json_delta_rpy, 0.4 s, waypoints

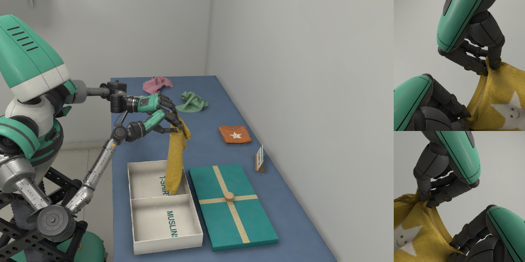R 587 -3 327, 85 21 -48, 25 64 73, 0, tips 15 38 124, 22 53 127, 4 52 127, -13 47 122, -28 49 110. L 564 89 326, 85 22 -48, -53 44 -73, 0, tips 15 -41 123, 23 -51 126, 3 -49 127, -13 -47 121, -27 -49 109. Base. Camera 647 -1101 990, 1 85 -52, 100 3 7

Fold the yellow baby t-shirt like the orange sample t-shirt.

{"right": {"position": {"x": 13.6, "y": 2.7, "z": -2.8}, "rotation": {"roll": 0.0, "pitch": -0.1, "yaw": 0.0}, "thumb": {"thumb_x": 5.7, "thumb_y": 39.4, "thumb_z": -23.0}, "index": {"index_x": -4.0, "index_y": -26.4, "index_z": -13.2}, "middle": {"middle_x": 1.0, "middle_y": -15.8, "middle_z": -9.2}, "ring": {"ring_x": 0.1, "ring_y": 0.5, "ring_z": -0.1}}, "left": {"position": {"x": 13.0, "y": 4.2, "z": -3.7}, "rotation": {"roll": 0.0, "pitch": -0.1, "yaw": 0.0}, "thumb": {"thumb_x": 6.1, "thumb_y": -37.5, "thumb_z": -22.4}, "index": {"index_x": -5.4, "index_y": 26.7, "index_z": -13.9}, "middle": {"middle_x": 2.8, "middle_y": 13.0, "middle_z": -7.9}, "ring": {"ring_x": 0.1, "ring_y": -0.7, "ring_z": 0.4}, "little": {"little_x": 0.1, "little_y": -0.4, "little_z": 0.0}}, "base": {"forward": 0.0, "left": -0.1, "turn_left": 0.0}}
